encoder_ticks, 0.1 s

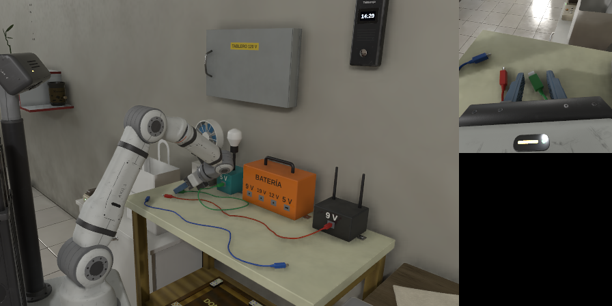R joints -22 26 99 -129 -82 -128, 444 335 19, -51 62 -59, 78 63 0, 39. Torso joints 221. Camera -4 -980 551, 43 86 -27, 90 -44 2
1803,2346,3174,579,1115,591,39,221

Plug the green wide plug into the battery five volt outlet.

1803,2348,3175,579,1118,589,39,221
